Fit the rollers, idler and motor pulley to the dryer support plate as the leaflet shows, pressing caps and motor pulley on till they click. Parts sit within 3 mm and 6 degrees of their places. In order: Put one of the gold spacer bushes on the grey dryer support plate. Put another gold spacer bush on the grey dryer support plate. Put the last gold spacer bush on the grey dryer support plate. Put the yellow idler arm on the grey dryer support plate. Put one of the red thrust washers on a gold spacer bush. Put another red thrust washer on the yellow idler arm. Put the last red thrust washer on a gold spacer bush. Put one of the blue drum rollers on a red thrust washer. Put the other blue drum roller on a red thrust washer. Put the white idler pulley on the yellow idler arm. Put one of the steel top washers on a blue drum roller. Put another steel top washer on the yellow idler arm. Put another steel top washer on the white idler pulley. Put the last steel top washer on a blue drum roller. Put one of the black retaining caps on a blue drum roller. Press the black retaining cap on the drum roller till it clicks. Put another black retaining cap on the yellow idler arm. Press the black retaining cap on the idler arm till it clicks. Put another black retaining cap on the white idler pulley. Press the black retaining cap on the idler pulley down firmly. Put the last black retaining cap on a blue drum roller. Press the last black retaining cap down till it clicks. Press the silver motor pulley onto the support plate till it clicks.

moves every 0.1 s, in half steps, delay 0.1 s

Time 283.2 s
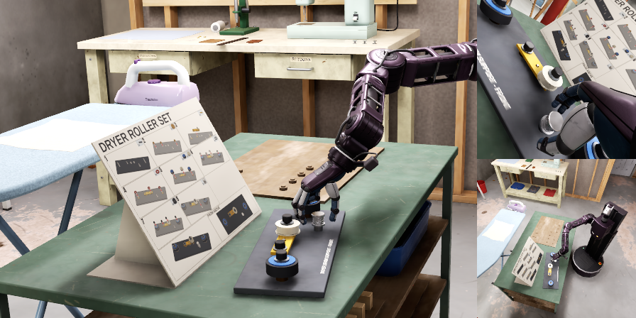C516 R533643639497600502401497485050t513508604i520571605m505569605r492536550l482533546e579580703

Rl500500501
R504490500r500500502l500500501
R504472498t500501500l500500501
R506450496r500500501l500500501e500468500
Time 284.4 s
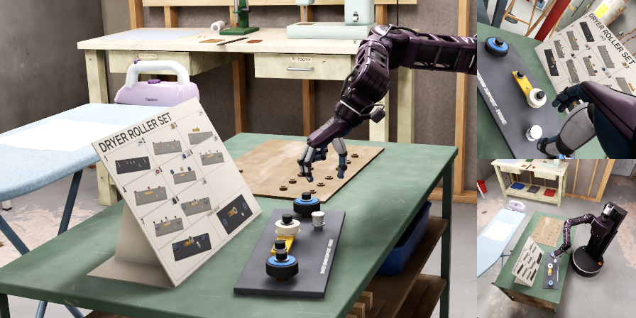C516 R537619635500600500401500485050t513508604i520571605m506571605r492534555l482533550e580566704

hold
hold
hold
hold
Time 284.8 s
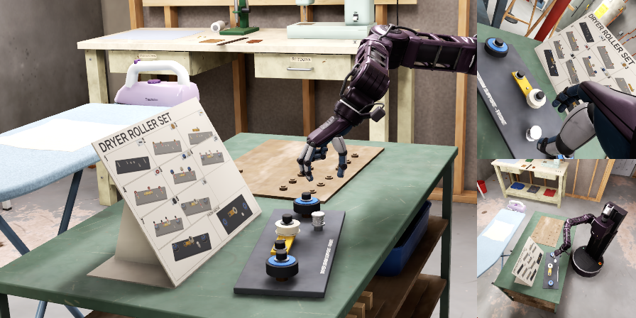C516 R537619635500600500401500485050t513508604i520571605m506571605r492534555l482533550e580566704

hold
hold
hold
hold
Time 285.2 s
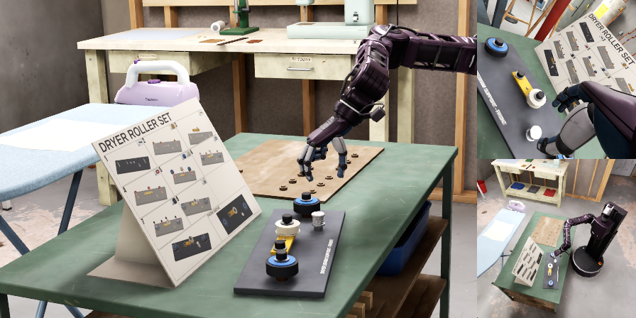C516 R537619635500600500401500485050t513508604i520571605m506571605r492534555l482533550e580566704

done
